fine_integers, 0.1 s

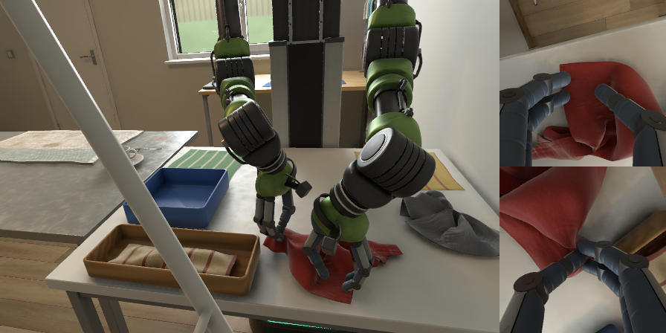R 551 -35 57, 14 0 -99, 81 -57 12, 0, tips 0 -5 145, 12 4 146, -12 5 146. L 637 79 37, 4 0 -100, -33 -94 -1, 27, tips 0 22 145, 12 -22 146, -12 -21 147. Base. Camera 1071 42 451, -88 -21 -42, -19 98 -7
55051,-3486,5709,27209,14174,1879,0,0,-524,14522,1151,383,14640,-1152,504,14578,63733,7938,3729,-30886,5275,-585,2677,0,2238,14525,1151,-2163,14645,-1152,-2134,14666,0,0,0

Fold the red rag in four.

55054,-3475,5710,27206,14178,1879,35,0,2006,13008,1151,-1658,13604,-1152,-1301,13649,63724,7883,1990,-30995,4982,-43,2674,0,2235,14521,1152,-2174,14640,-1151,-2169,14666,3,-6,0
